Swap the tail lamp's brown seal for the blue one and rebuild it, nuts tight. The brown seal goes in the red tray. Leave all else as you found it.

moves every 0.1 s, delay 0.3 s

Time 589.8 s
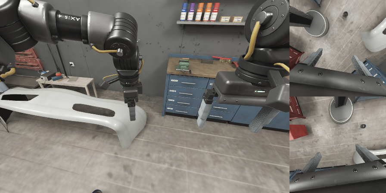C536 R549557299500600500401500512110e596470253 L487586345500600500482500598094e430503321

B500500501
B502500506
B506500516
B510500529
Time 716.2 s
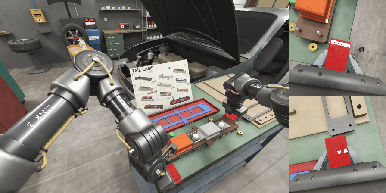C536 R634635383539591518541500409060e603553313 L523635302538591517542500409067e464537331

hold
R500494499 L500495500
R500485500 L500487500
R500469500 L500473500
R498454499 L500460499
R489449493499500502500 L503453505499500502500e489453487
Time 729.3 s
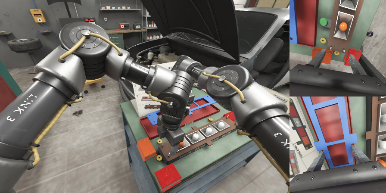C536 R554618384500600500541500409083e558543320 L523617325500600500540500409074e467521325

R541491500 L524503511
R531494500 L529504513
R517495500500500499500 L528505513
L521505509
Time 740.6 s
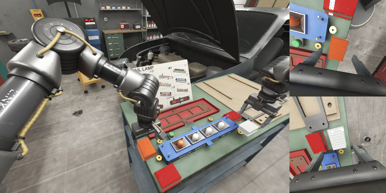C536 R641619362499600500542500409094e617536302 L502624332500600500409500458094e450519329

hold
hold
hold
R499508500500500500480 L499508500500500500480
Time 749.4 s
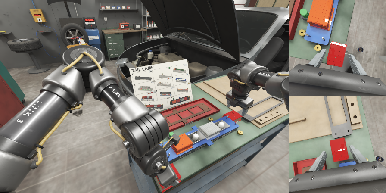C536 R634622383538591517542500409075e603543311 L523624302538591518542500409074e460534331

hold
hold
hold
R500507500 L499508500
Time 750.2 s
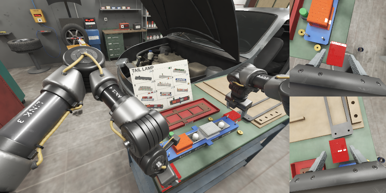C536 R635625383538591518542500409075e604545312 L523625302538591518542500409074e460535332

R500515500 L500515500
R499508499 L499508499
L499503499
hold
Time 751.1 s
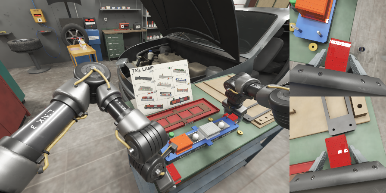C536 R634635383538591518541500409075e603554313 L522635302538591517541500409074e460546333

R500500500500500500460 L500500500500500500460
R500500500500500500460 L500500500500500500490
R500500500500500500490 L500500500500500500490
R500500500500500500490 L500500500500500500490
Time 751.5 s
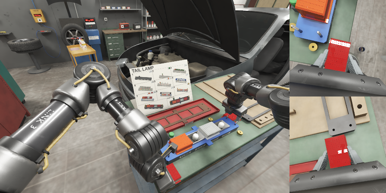C536 R634635383538591518541500409059e603554313 L523635302538591517541500409058e460546333

R500500500500500500490
R500495500 L500495500
R500485500 L500485500
R500469499 L500470500
R499453498 L500454500
R489449492 L507450508
R473455482 L519455523
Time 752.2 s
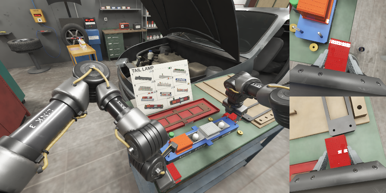C536 R634633383538591518541500409059e603552313 L523633302538591517541500409058e460544333

R457470472 L532471538e493484497
R448485466e511468487 L541486548
R444497463e499467491 L544496552
R442501461e489467495 L544500554
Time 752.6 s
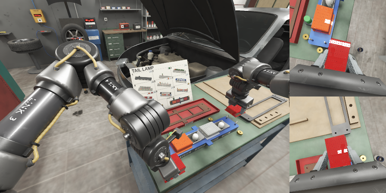C536 R631616381538591518541501409059e607540310 L525616306538591517541500409058e457530331

R443501462499501500500e484474499 L542500551
R446501464e479476501 L539501547501500499500
R460506473e481485503 L530504535
R478511484 L517509520
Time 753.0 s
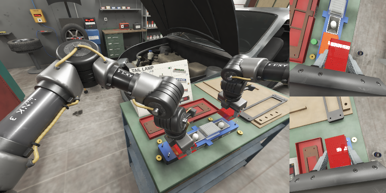C536 R610612368539590518541501409059e609527305 L541613324538591516541500409058e459531330

R492512493 L507511507
R498508498
hold
hold
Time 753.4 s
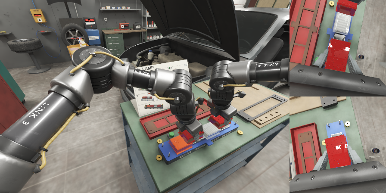C536 R595614358539590518541501409059e602521306 L553614338538591517541500409058e467534329

hold
L499500500
hold
L499500501
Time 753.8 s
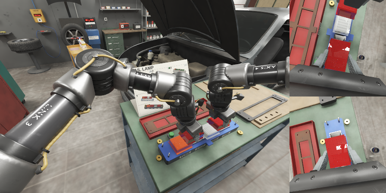C536 R594616357539591517541500409059e602522306 L553616338539591517541500409058e468536329

hold
hold
hold
R510500504 L509500504
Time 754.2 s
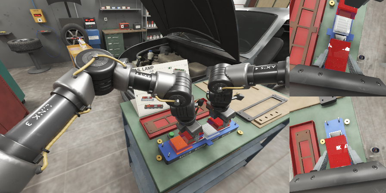C536 R594616357539591517541500409059e602522306 L553616338539591517541500409058e467536329

R519500509 L519501508
R525501511 L525501510
R523503510 L524503509
R515511506 L515511506
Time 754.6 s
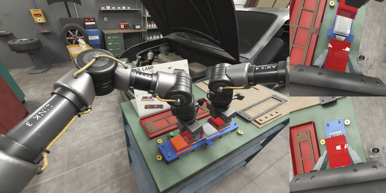C536 R596616358539590517541500409059e603522306 L555616340539591517541500409058e468536329

R505519503 L505519502
R499521500 L499521501
R498517500 L498517501
R500513499 L500513500
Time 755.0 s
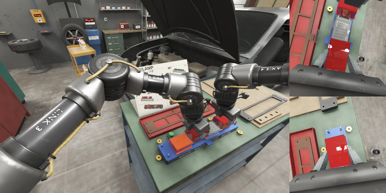C536 R603618361538591517541500409059e605525306 L562619342538591517541500409058e475538327

R501511499 L500510499
L499509499
hold
L499501500
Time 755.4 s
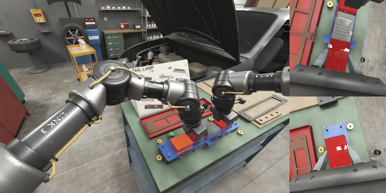C536 R604625361539590517541500409059e606530307 L562624343539590517541500409058e477543327

hold
hold
R500501500500500500538 L499501500500501500516
hold
hold
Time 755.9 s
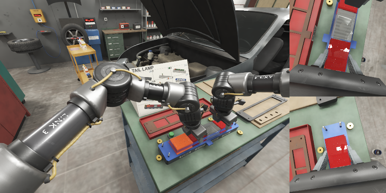C536 R603626361539591518541500409059e606531308 L562626343539591517541500409058e477544327

hold
hold
hold
R499494500 L500494500
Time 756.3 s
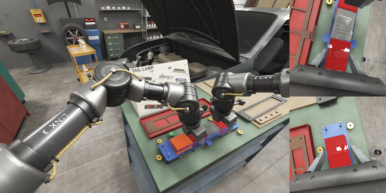C536 R603626361539591518541500409089e606531308 L562626342539591517540500408074e476544327

R499485500 L500484500
R506475504e500482494 L498468500
R520471509500500499500 L495453500500500501500
R537475517501500497500 L483451500499500502500
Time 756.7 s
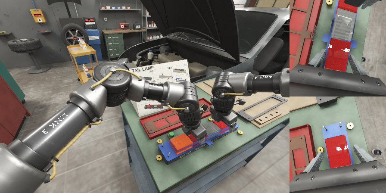C536 R603625361539591518541500409097e606530307 L562625342539591517540500408074e476544327

R551486524502499496500 L465465502498500504500
R560495529502499495500e515519498 L448483504497499506500
R563499531502499495500e516528500 L439494506497499507500
R564500531502499495500e513533502 L437500505496500508500
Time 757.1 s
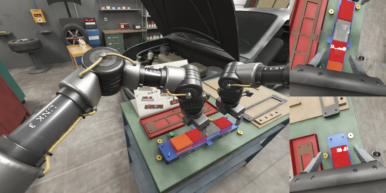C536 R612616366540590518541500409097e607525306 L558610343537591517540500409074e474534327

R564500530503499495500e505533506 L436501504496500508500
R561505528503499495500e498536508 L435501504496500508500
R551516524503499496500e492543512 L435501504496500508500
R535524517502499497500e489542512 L435502504496500508500
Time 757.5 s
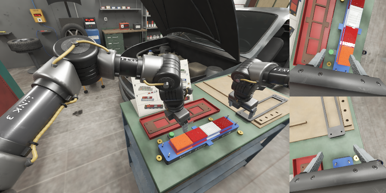C536 R636615376545587521542500409097e612533305 L537607344529595513541500409074e458528330

R518525508 L436502504496500508500
R506517503 L435502504496500508500e460492497
R501508500501500499500 L435501503496500508500
L436500503496500508500
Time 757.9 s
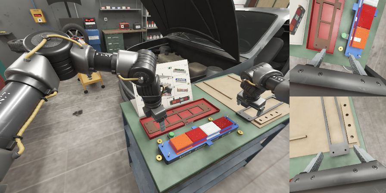C536 R653621384548585523543500410097e610548309 L513607346520597509541500409074e441525332

L436500504496499508500
L438501505496499508500e468485489
L440501504497500508500e470483487
L449501503497500507500
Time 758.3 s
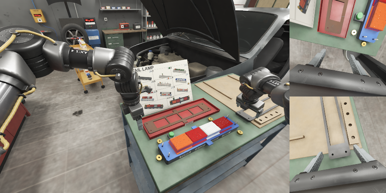C536 R654624385549584524543500410097e609552310 L489607348511599505541500409074e426523331

L465503501
L480504501499500503500
hold
L498501500500500501500
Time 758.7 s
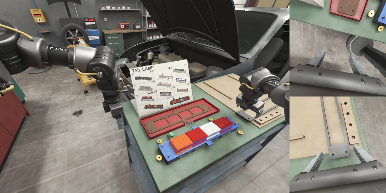C536 R654624385549584524543500410097e609552310 L468607349502600501542500409074e414518327

hold
hold
L500500500
hold
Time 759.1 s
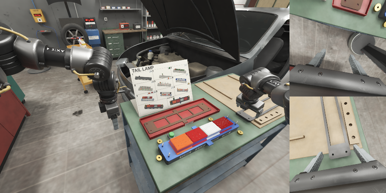C536 R654624385549584524543500410097e609552310 L464608349500600500541500409074e411519326

hold
hold
L501499499
L501499499
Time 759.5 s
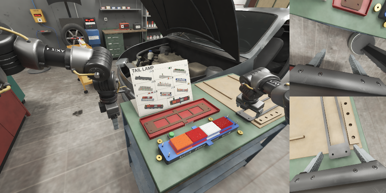C536 R654624385549584524543500410097e609552310 L464608350500600500542500409074e411519326

hold
hold
R499512500
R499523499
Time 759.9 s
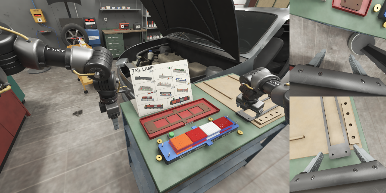C536 R654624385549584524543500410097e609552310 L465608349500600500542500409074e411519326

R499529499
R501523500
R500514500
hold
hold
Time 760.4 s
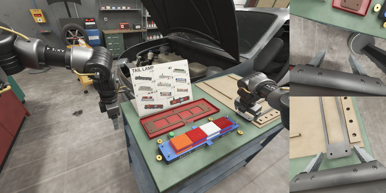C536 R654632384549584524543500410097e608558310 L465608349500600500542500409074e411519326

hold
hold
R500500500500500500460
R500500500500500500460
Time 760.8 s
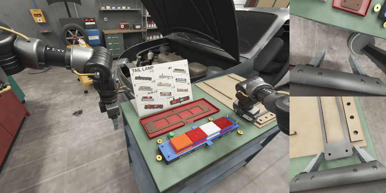C536 R654634384549584524543500410097e608559311 L465608349500600500542500409074e411519326

R500500500500500500460
R500500500500500500490
R500499500500500500490
R500499500500500500490
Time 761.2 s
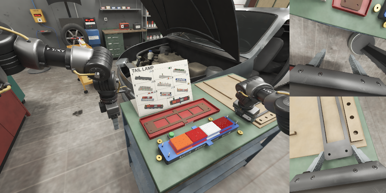C536 R654634384549584524543500410084e608559310 L465608349500600500542500409074e411519326

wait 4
R500488500
R499475499
R494456498
R486449493
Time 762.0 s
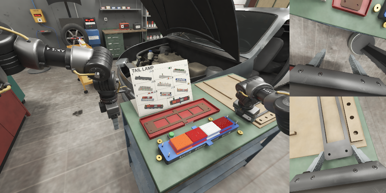C536 R654634384549584524543500410084e608559311 L465608349500600500542500409074e411519326

R468458485
R451476477
R439492473e510476490
R436498472e497474497
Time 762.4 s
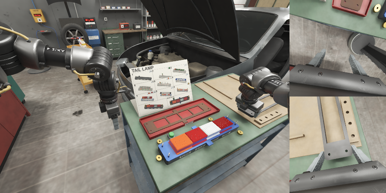C536 R651621383549584523543500410084e611549308 L465608349500600500542500409074e411519326

R436500470499500500500e485469502
R435500469e477468505
R435500470e470470508
R435500470e466474509
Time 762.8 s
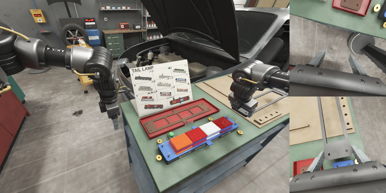C536 R631615375549584524542501409084e615538304 L465608349500600500542500409074e411519326

R436501470500500500500e459475510
R436501470e454477510
R436500470e447477510
R435500470e443478508
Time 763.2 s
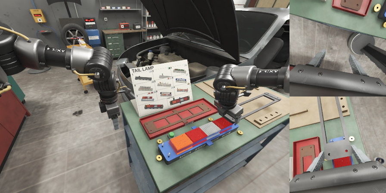C536 R608615364549584523542500409084e606528307 L465608350500600500542500409074e412519326

R436499470500500499500e440481506
R435500469e439487504
R436500470e436487500
R435501470e436490498
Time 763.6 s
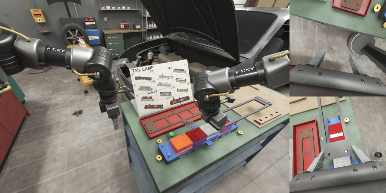C536 R584615353549584523541501409084e588519310 L465608349500600500542500409074e411519326

R435500470e439496497
R437500470500500499500e444501496
R441500473e448503494
R450501476e455504493
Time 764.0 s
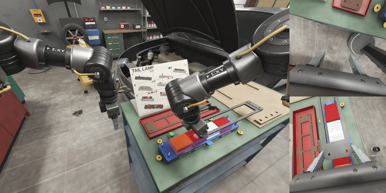C536 R560615342549584522541501409084e565513311 L465608349500600500542500409074e411519326

R466505484e469505495
R482507491
R495506497
hold
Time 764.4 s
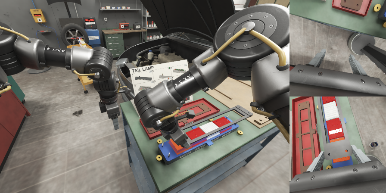C536 R538615332550584522540500408084e546514309 L465608349500600500542500409074e412519326

hold
hold
hold
R491501496
